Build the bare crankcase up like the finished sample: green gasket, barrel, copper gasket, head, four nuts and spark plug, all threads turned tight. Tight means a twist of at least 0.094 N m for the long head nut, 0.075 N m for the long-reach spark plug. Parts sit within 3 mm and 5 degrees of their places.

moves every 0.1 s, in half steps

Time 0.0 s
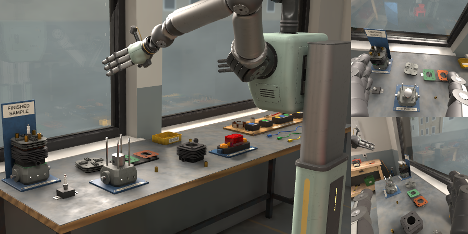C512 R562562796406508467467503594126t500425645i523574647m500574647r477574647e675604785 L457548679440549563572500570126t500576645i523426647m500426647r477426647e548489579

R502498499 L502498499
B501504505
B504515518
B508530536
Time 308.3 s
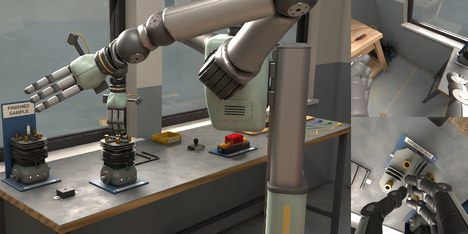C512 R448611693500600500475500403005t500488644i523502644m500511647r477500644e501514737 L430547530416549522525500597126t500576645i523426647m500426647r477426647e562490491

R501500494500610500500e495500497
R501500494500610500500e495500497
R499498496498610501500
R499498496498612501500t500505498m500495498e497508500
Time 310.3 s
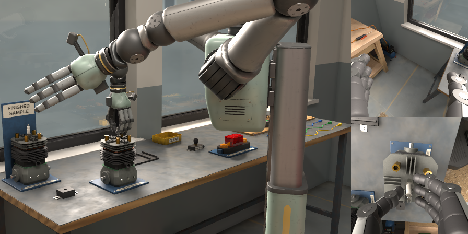C512 R448611693500600500586500449017t500482645i523516647m500516647r477516646e501508734 L430547530416549522525500597126t500576645i523426647m500426647r477426647e562490491

R500498497500388500500e496510501
R500498497500388500500
R503500498500388500500
R503500498501390502500e497508500
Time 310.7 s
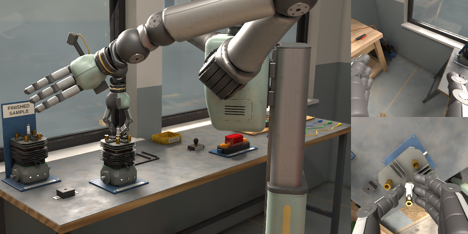C512 R448611693500600500596500529016t500482645i523516647m500516647r477516646e501507734 L430547530416549522525500597126t500576645i523426647m500426647r477426647e562490491

R502500499501388502500
R502500499502388499500
R500498497502388499500e494506499
R502498496500390500500t500504500i500497500m500496500r500497500
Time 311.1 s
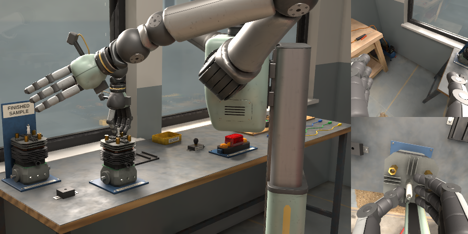C512 R448611693500600500543500590016t500482645i523516647m500516647r477516646e501508734 L430547530416549522525500597126t500576645i523426647m500426647r477426647e562490491

R503500498500388500500t500506500i500495500m500494500r500495500
R502500499501386502500e496508501
R500500497500388500500t500506500i500495500m500494500r500495500
R502500496502414499500t500501500i500495500m500499500r500495500
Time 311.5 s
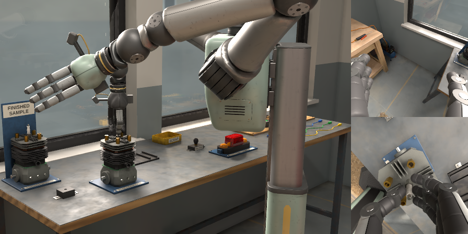C512 R447611693500600500461500592008t500486646i523511647m500511647r477511647e501508735 L430547530416549522525500597126t500576645i523426647m500426647r477426647e562490491

R503500498503458500500i500495500r500495500
R502500499500490500500t500500499i500495500r500495500
Rt500505498i500499499m500496498r500499499
Rt500510497i500498499m500494498r500498499
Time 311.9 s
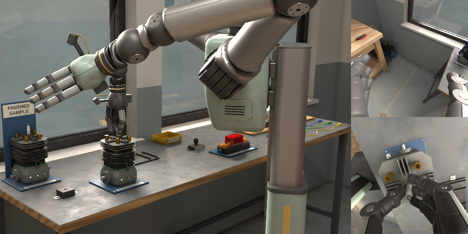C512 R447611693500600500445500583008t500486646i523506647m500511647r477506647e501507734 L430548530416549522525500597126t500576645i523426647m500426647r477426647e562490491

R503498498500526500500t500514494i500497498m500492497r500497498
R503498498501570502500t500515494i500496498m500491497r500496498
R502498499501600502500
R503498500500612500500m500490496
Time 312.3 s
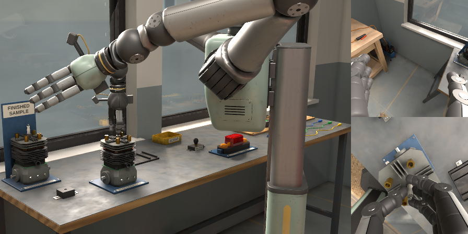C512 R448611692500600500485500599005t500489645i523503644m500512647r477503644e501509735 L430548530416549522525500597126t500576645i523426647m500426647r477426647e562490491

R503498500498614501500m500489496
R503498500498612501500e499516506
R504498499500614500500
R504498499500614500500
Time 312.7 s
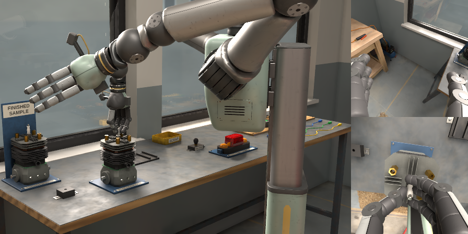C512 R447611693500600500563500578005t500489645i523502644m500512647r477502644e501513737 L430548530416549522525500597126t500576645i523426647m500426647r477426647e562490491

R504498499500612500500
R506498498500614500500e496502498
R505498496500614500500e496494495
R505498496500612500500
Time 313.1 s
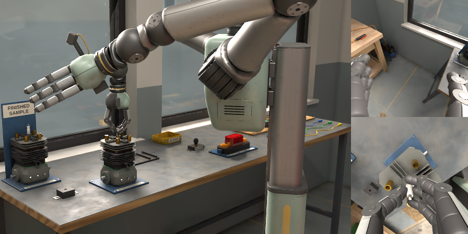C512 R447611693500600500600500505005t500489645i523502644m500512648r477502644e501514737 L430547530416549522525500597126t500576645i523426647m500426647r477426647e562490491

R505498496500612500500e497512502
R505498496498614501500e498498497
R503498495498612501500
R503498495500610500500e494510499
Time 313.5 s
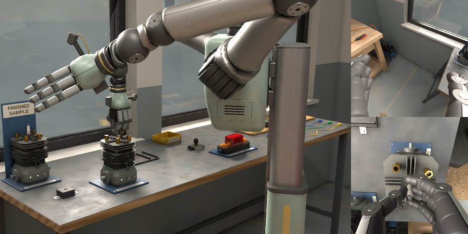C512 R448611693500600500571500430005t500489645i523502644m500512648r477502644e501514737 L430547530416549522525500597126t500576645i523426647m500426647r477426647e562490491

R502498493500612500500e495504497
R502498493500612500500e495496494
R502498493498612501500
R501498494498610501500e497512502
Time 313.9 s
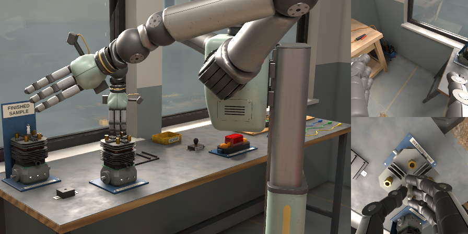C512 R448611693500600500496500400005t500489645i523502644m500512648r477502644e501514737 L430547530416549522525500597126t500576645i523426647m500426647r477426647e562490491

R501498494498612501500e496498495
R499498496500612500500e495496494
R499498496500612500500
R499498496498612501500e496514501
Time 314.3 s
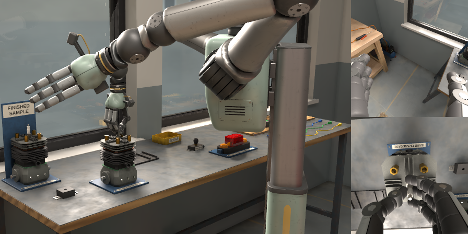C512 R448612693500600500423500436005t500489645i523502644m500512648r477502644e501515737 L430547530416549522525500597126t500576645i523426647m500426647r477426647e562490491

R498498497500612503500t500506498m500494498e497506500
R498498497501612502500t500501500m500500501
R498498497500562500500t500499500i500501500m500501500r500501500
R499500498500474500500e499498498
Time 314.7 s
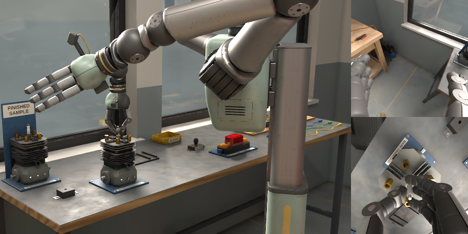C512 R448611693500600500400500500008t500487646i523502644m500512648r477502644e500516737 L430547530416549522525500597126t500576645i523426647m500426647r477426647e562490491

R500500497500412500500t500500499i500502500m500501499r500502500
R502498496500392500500t500500499i500502500m500502500r500502500
R502498496500388500500t500496499i500506501m500505500r500506501e498488494
R502498496501388502500t500495499i500510502r500510502
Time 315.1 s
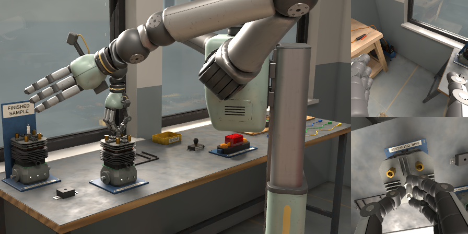C512 R447611693500600500426500433012t500485645i523505644m500514648r477505644e501513736 L430547530416549522525500597126t500576645i523426647m500426647r477426647e562490491

R502500496501388502500t500495499i500510502m500503499r500510502e497484490
R503500498502390499500t500498499i500508501m500501499
R503498498502388499500t500499500m500500499r500504501
R503500498500388500500t500501501e498486491
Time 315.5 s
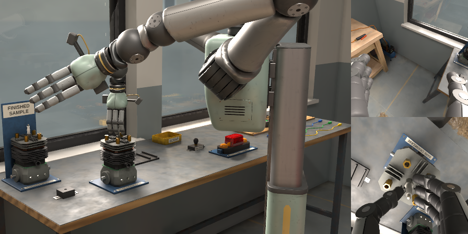C512 R447611692500600500500500400018t500481644i523515646m500517647r477515646e501509735 L430548530416549522525500597126t500576645i523426647m500426647r477426647e562490491

R503500498500390500500t500501500e496496495
R503498498500390500500t500501500r500501500e497510502
R503500498502388499500i500501501
R503500498503390500500
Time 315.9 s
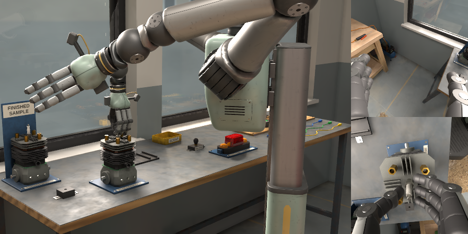C512 R448611693500600500574500433017t500482645i523516646m500517646r477516646e501508734 L430547530416549522525500597126t500576645i523426647m500426647r477426647e562490491

R503498498501390502500e498506501
R503500498500388500500
R504500499502388499500
R502498499500390500500e496510501
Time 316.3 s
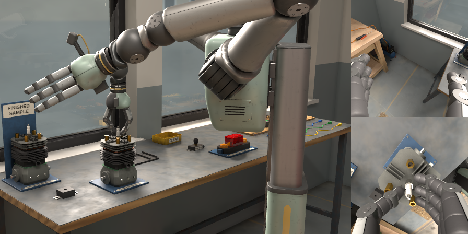C512 R448611693500600500600500509017t500482645i523517647m500517646r477516646e501507734 L430547530416549522525500597126t500576645i523426647m500426647r477426647e562490491

R500500497500390500500
R502502499500388500500
R502498499503388500500e496508501
R502498496503388500500
